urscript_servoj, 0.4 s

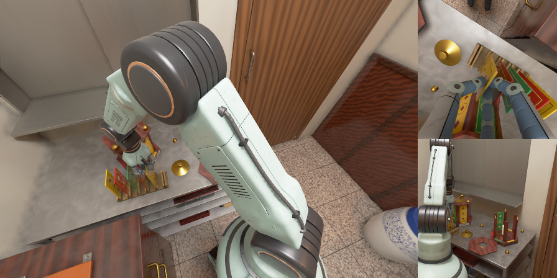R joints -24 31 104 -3 41 -48, 449 199 153, 0 0 -100, 28 96 0, 4, tips 0 -11 147, 6 5 147, -10 6 146. Torso joints 310. Base. Head -34 51. Camera 32 168 756, 52 -35 -78, -56 -83 0
servoj([-0.4117, 0.5366, 1.8087, -0.0546, 0.7176, -0.8345])
rq_move(247)
set_thumb([0.000, -0.011, 0.147])
set_index([0.006, 0.005, 0.147])
set_middle([-0.010, 0.006, 0.146])
set_torso([0.310])
set_base([0.000, 0.000, 0.0000])
set_head([-0.5961, 0.8983])

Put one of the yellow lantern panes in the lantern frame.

servoj([-0.4049, 0.4595, 1.7940, -0.0491, 0.8097, -0.8397])
rq_move(251)
set_thumb([0.000, 0.007, 0.138])
set_index([-0.010, -0.007, 0.134])
set_middle([0.007, -0.005, 0.135])
set_base([0.000, 0.000, -0.0001])
set_head([-0.5936, 0.8981])
